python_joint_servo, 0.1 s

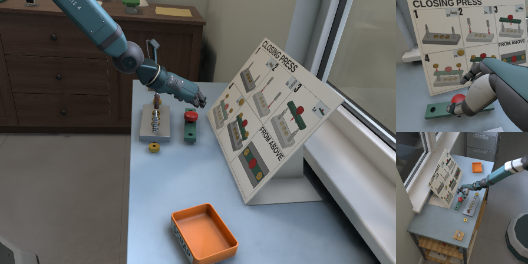R joints 13 41 98 -12 58, 744 -123 93, 55 39 -74, 56 -83 -2, 34, tips 15 13 125, 15 80 125, 7 43 71. Torso joints 485. Camera 287 -837 502, 49 71 -51, 85 -51 10
arm.servo_j([0.231, 0.708, 1.719, -0.215, 1.004])
arm.gripper.move(0.034)
arm.move_thumb(0.015, 0.013, 0.125)
arm.move_index(0.015, 0.080, 0.125)
arm.move_middle(0.007, 0.043, 0.071)
torso.move(0.485)

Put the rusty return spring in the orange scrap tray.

arm.servo_j([0.195, 0.587, 1.832, -0.211, 1.001])
arm.move_index(0.015, 0.081, 0.125)
arm.move_middle(0.007, 0.044, 0.074)
